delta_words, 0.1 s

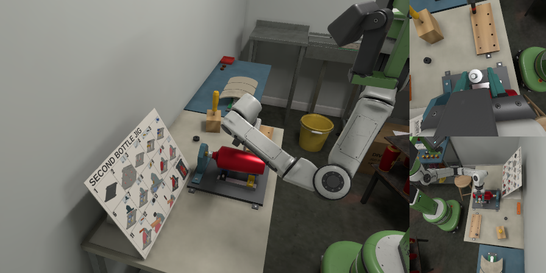R 191 637 941, 16 83 53, 96 0 -29, 44. Base. Camera 797, 2 57 82, 100 -4 0

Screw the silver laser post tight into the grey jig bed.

R up 9 away 2 tipnear 10 tipleft 3 B500500500
